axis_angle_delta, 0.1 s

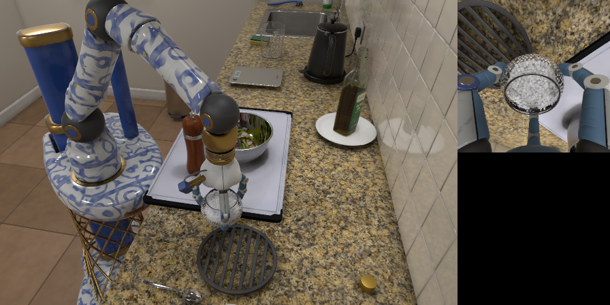R 479 183 83, -2 -1 -100, -91 42 1, 90, tips 0 -54 147, 44 25 146, -46 27 146. Camera 944 -97 665, -66 43 -62, 55 83 -1

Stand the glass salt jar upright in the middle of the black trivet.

position: 4.7 -1.1 0.0; rotation: 0.04 -0.98 -0.18 0.5; gripper: 7.5; thumb: 0.0 2.9 -0.5; index: -3.6 -2.1 -1.2; middle: 3.7 -2.2 -1.1
